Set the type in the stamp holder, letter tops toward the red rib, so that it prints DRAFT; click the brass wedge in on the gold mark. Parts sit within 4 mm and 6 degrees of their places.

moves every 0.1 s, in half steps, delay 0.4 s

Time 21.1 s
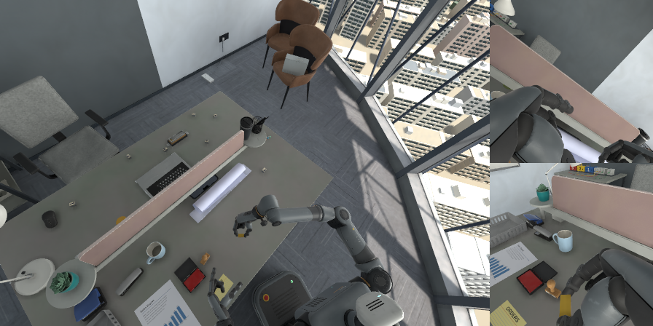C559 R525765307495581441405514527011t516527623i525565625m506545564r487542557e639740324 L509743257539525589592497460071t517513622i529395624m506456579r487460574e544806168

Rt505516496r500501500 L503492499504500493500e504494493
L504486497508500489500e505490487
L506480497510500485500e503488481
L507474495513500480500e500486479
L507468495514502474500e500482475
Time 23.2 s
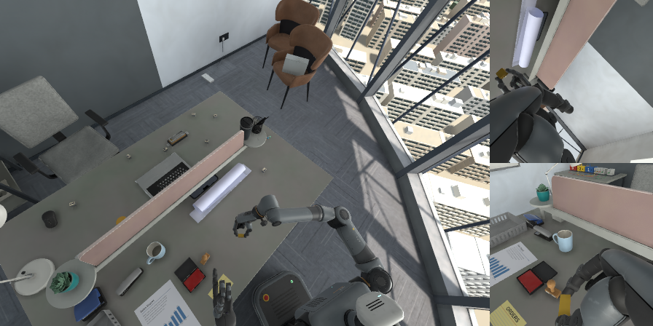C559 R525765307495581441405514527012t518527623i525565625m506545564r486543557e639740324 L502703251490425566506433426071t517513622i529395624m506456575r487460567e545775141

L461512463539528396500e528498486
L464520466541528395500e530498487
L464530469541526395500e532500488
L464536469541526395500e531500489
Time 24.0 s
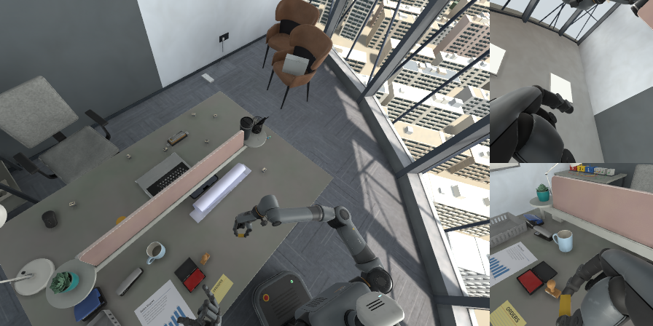C559 R525765307495581441405514527012t517527623i525565625m506545564r486543557e639740324 L483707237419481556443545431071t517513622i529395624m506456575r487460567e555768133

L470624502539504366500
L492626514534502371500e499542518
L513622523530502378500e497544521
L529614530525504384500e495540522
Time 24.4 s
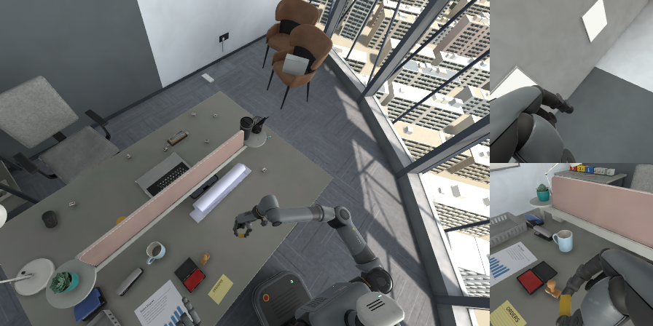C559 R525765307495581441405514527012t517527623i525565625m506545564r486543557e640740324 L472726232434533568508592462071t517513622i529395624m506456575r487460567e560772133

L544606533514506391500e491532520
L555596537501510407500e484524521
L560584537485520428500e470514518
L557568533468536458500e450498516
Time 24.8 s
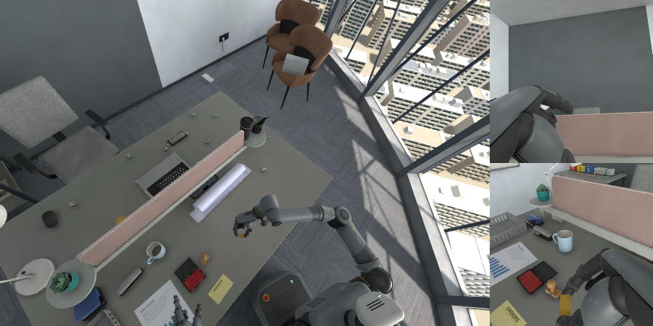C559 R525765307495581441405514527012t517527623i525565625m506545564r486543557e639740324 L473754236483556581582553481071t517513622i529395624m506456575r487460567e561782137

L546548525463550489500e437482516
L533528515465554510500e436472513
L521516507472552519500
L516506504478548520500
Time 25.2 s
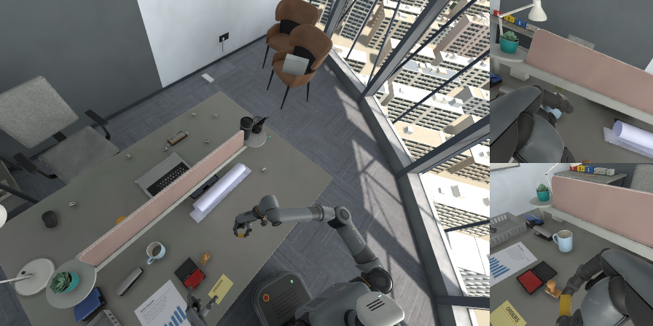C559 R525765307495581441405514527012t517527623i525565625m506545564r486543557e640740324 L487774244528556578595494470071t517513622i529395624m506456575r487460567e557787142

L513500500481544517500
L512498500485540515500
L508498498488536514500
L508496498492530511500
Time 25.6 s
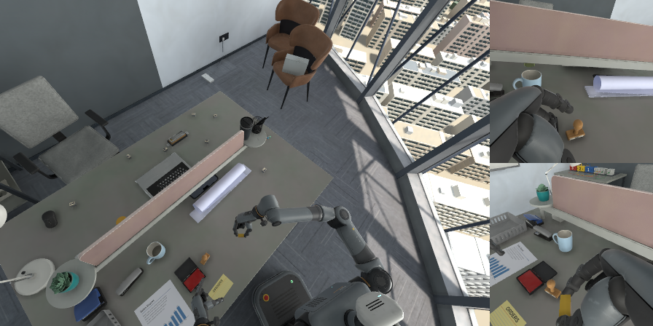C559 R525765307495581441405514527012t517527623i525565625m506545564r486543557e640740324 L494780246547572551581489442071t517513622i529395624m506456575r487460567e545783145

L506496497493526510500
L506496497494520506500e484480505
L504496497495514504500
L503498499498508504500
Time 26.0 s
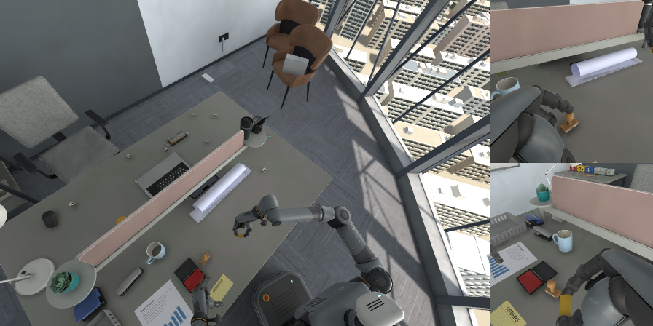C559 R525765307495581441405514527012t517527623i525565625m506545564r486543557e639740324 L496781245549583525559489420071t517513622i529395624m506456575r487460567e537778147

hold
hold
R510492503 L501502510t500499500i500503501
R522484510 L505508523t500494502i499512502
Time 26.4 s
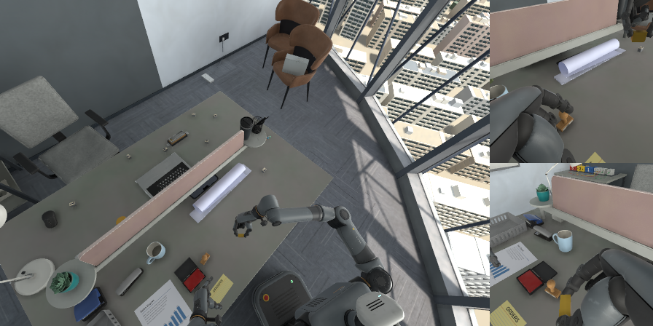C559 R525765307495581441405514527012t517527623i525565625m506545564r486543557e640740324 L497780244548586515548489413071t517513622i529395624m506456575r487460567e533774149

R540472519 L515514544t500488502i498516502
R555462528 L519520565499500502500t500486501i499513500
R571454537498500499500e560484519 L523526583t500489500i499510500
R581452540e570482518 L527528592t500491499i499510499
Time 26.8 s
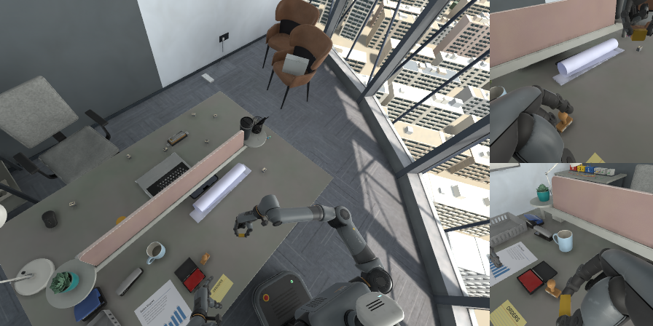C559 R526764307495581441405514527012t517527623i525565625m506545564r486543557e640740324 L497781245548586515548489413070t517513622i529397624m506456575r487460567e533774149

R586452542498500499500e574488515 L530530596501500503500t500489500i499510500
R591458543e573492512 L531532594t500488500i500505500
R592466544496498498500e573496508 L533532593t500495500i500503500
R590472544 L537532595501498503500t500497500
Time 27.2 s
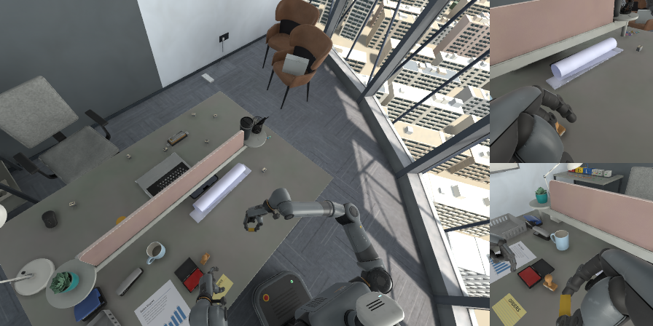C559 R539756314495580441405514528012t516527623i525565625m506545564r486543557e650738328 L502785260548587514547488413046t517498624i527414625m506456575r487460567e527771153

R584480541 L540532594t500499500
R574486536 L542532591t500498500i500501500e460464569
R552492526498500499500t504516496 L543532587t500493499i499510499m500500499r500500499e466502575
R531496515 L547534585504498502500t500499500i500501500m500501500r500500501e475546580
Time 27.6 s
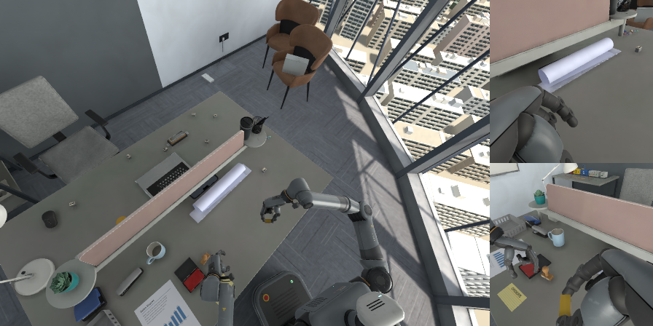C559 R558747323495580440405515527012t516527623i525565625m506545564r486543557e666736331 L509792280547587513547488412032t517487624i526421625m506456575r487460567e517763162

R514498508 L553536583m500501500r500500501
R504498502 L560534583502498501500m500500501r500500501
L566532579501500503500
L570532577501500503500i500499500m500499500
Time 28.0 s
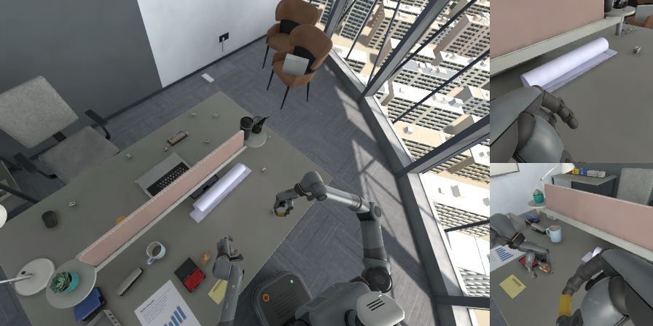C559 R571745329495579439405515527012t517527623i525565625m506545564r486543557e678737330 L517799297546588513547488413028t517485623i526424625m506456575r487460566e508756177

L570534572
L574534570
L576532566501500503500
L577532563
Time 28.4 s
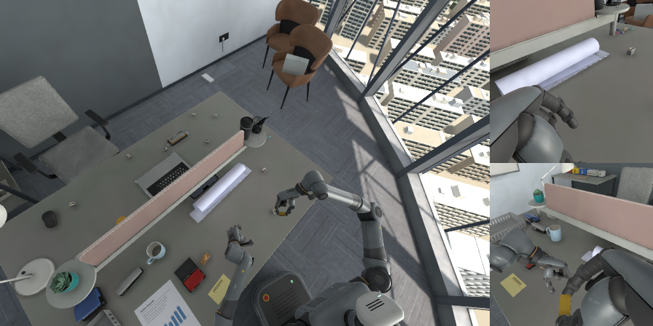C559 R573745330495579439405515527012t517527623i525565625m506545564r486543557e679737330 L531807316545588514548489413029t517485624i526423625m506456576r487460567e506771196

L579532559
R500500500499500502500 L583532557
L584532555501498503500
L582532554
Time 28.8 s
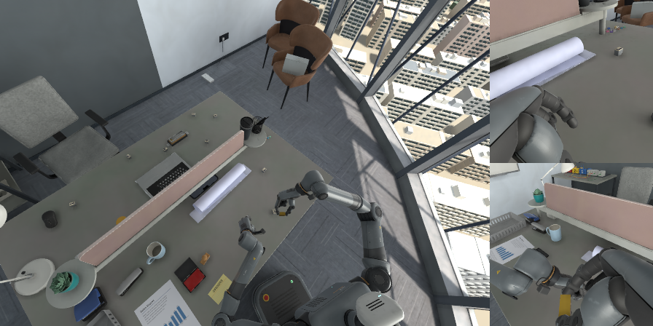C559 R573745330496579439405516527012t517527623i525565625m506545564r486543557e679737330 L547814331544589513548490413029t517485624i526423625m506456575r487460567e511782214

L574528547e543514560
L563524539500500500500
R501498498 L545516527
L528510515
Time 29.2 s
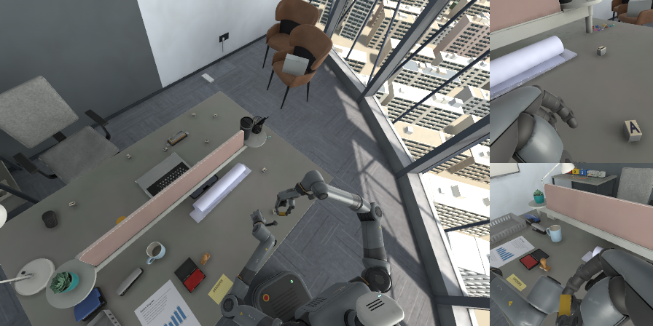C559 R573745330495579439405515527012t517527623i525565625m506545564r486543557e679737330 L564821343543590513548490413029t517485624i526423625m506456575r487460567e520790230

L512504507
hold
hold
hold
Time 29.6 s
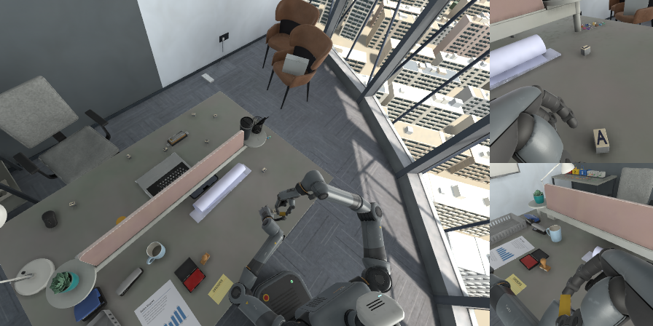C559 R573745330495579439405515527012t517527623i525565625m506545564r486543557e679737330 L576826350542590513548490413029t517485624i526423625m506456575r487460567e528792241

R500500500 L501500498
L504502502t500499500
L510504510t500487498i499512498m500500498r500500498
L517510519t500497500i500502500m500501500r500500499
L526516523501502503500t500490499i499509499m500501499
L526522523t500504501i500496501m500500501r500500501
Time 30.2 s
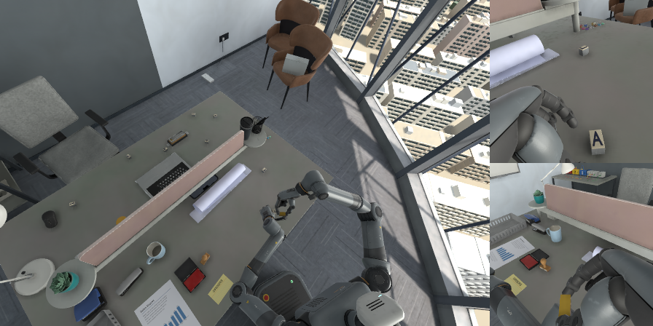C559 R573745330495579439405515527012t517527623i525565625m506545564r486543557e679737330 L577826351542590514548490413029t517485624i526423625m506456575r487460567e529793242

L518526517
L507526508
L502518501t500502500
L501510498
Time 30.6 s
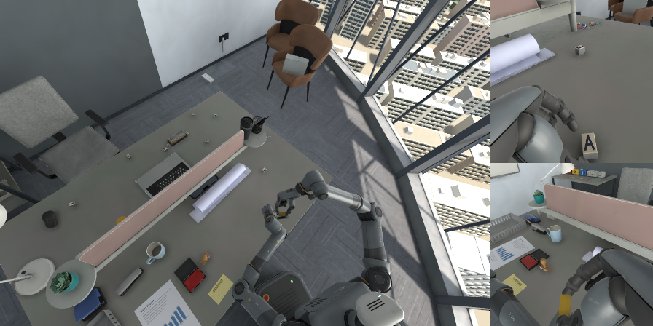C559 R573745330495579439405515527012t517527623i525565625m506545564r486543557e679737330 L581828355542590513548491413020t517479623i526428624m506456575r487460566e532793245

hold
hold
hold
Lt500495500i500505500
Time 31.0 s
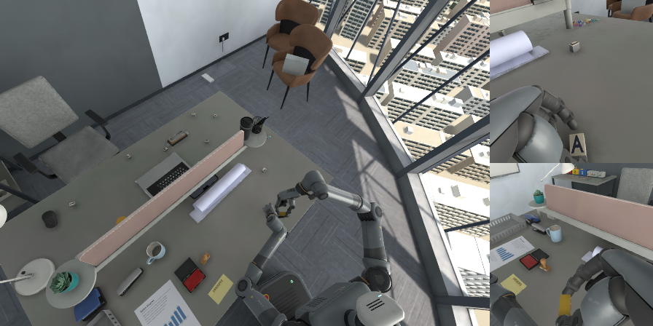C559 R573745330495579439405515527012t517527623i525565625m506545564r486543557e679737330 L583833357541590513548491413024t517481624i526426625m506456575r487460567e535794247

hold
Lt500495500i500505500
Lt500496500i500505500
Lt500496500i500505500
Lt500496500i500505500
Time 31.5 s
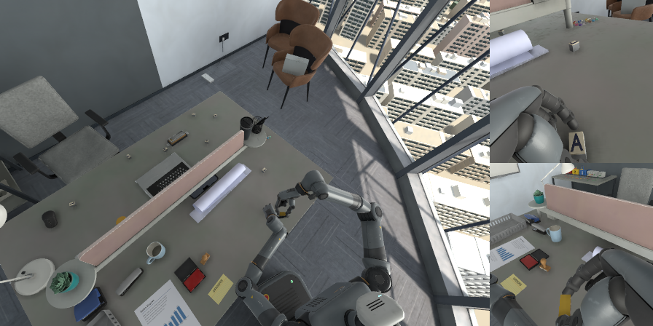C559 R573745330495579439405515527012t517527623i525565625m506545564r486543557e679737330 L583834357541590513548491413024t517481624i526426625m506456575r487460567e536795247

Lt500500499i500501500
L500500500t500494498i499506498m500500499r500500499
Lt501488497i499512496m500500497r500500497
Lt502484496i499515495
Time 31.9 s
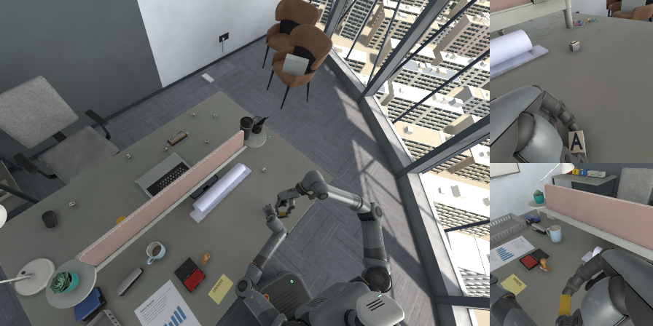C559 R573745330495579439405515527012t517527623i525565625m506545564r486543557e679737330 L583834357541590513548491413015t517476624i525432625m506456575r487460567e536795247

Lm500500497r500500497
Lm500500497r500500497
Lm500500497r500500497
Lm500500497r500500497
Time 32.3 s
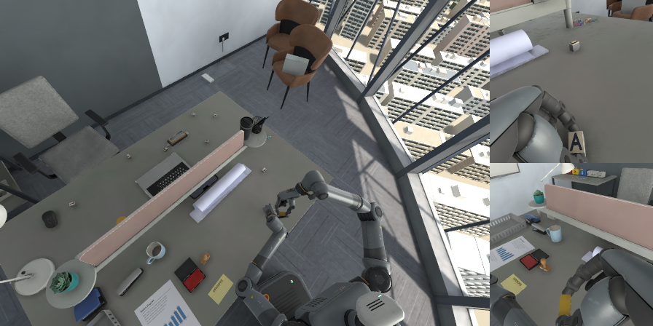C559 R573745330495579439405515527012t517527623i525565625m506545564r486543557e679737330 L583834357541590513548491413013t517475623i525435625m506456575r487460566e536795247

Lm500500497r500500497
hold
Lm500500497r500499497
hold
